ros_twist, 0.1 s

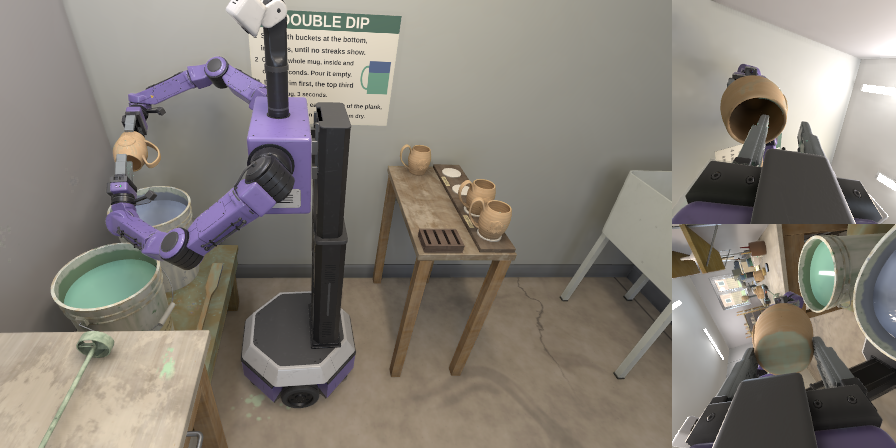R 573 -230 1044, -10 95 -30, 3 -30 -95, 79. L 559 -85 1030, 9 -81 59, -7 58 81, 44. Base. Camera 13 1076 1629, -11 -79 -60, -99 10 5

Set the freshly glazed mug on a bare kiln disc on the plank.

right_twist: {linear: {x: 0.000, y: 0.000, z: 0.000}, angular: {x: 0.00, y: 0.00, z: 0.00}}
right_gripper: {position: 0.069}
left_twist: {linear: {x: 0.009, y: -0.075, z: 0.059}, angular: {x: 0.00, y: 0.00, z: 0.00}}
left_gripper: {position: 0.044}
cmd_vel: {linear: {x: 0.000, y: 0.000}, angular: {z: 0.00}}
